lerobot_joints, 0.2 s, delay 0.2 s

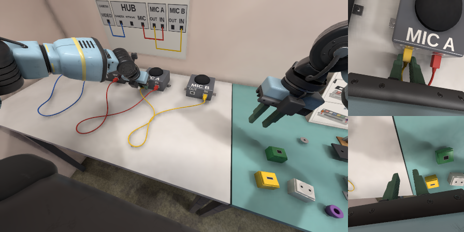R joints 118 36 -71 101 -86 100 -115, 515 -142 147, -1 14 -99, 0 -99 -14, 30. L joints 135 45 -121 80 82 -46 42, 699 347 35, 50 1 -87, 1 -100 0, 16. Torso joints 338. Base. Camera 212 24 436, 63 20 -75, 31 -95 0
{"right_j1.pos": 118.4, "right_j2.pos": 35.9, "right_j3.pos": -71.1, "right_j4.pos": 100.7, "right_j5.pos": -85.7, "right_j6.pos": 99.8, "right_j7.pos": -114.8, "right_grip.pos": 27, "left_j1.pos": 134.7, "left_j2.pos": 44.6, "left_j3.pos": -121.1, "left_j4.pos": 79.8, "left_j5.pos": 82.4, "left_j6.pos": -46.2, "left_j7.pos": 42.3, "left_grip.pos": 14, "t1.pos": 337.5, "forward.pos": 0.0, "left.pos": 0.0, "turn_left.pos": 0.0}

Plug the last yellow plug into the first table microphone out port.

{"right_j1.pos": 118.4, "right_j2.pos": 35.9, "right_j3.pos": -71.1, "right_j4.pos": 100.7, "right_j5.pos": -85.7, "right_j6.pos": 99.8, "right_j7.pos": -114.8, "right_grip.pos": 27, "left_j1.pos": 134.8, "left_j2.pos": 44.5, "left_j3.pos": -120.9, "left_j4.pos": 79.8, "left_j5.pos": 82.5, "left_j6.pos": -46.4, "left_j7.pos": 42.4, "left_grip.pos": 28, "t1.pos": 337.5, "forward.pos": -0.2, "left.pos": 0.0, "turn_left.pos": 0.0}
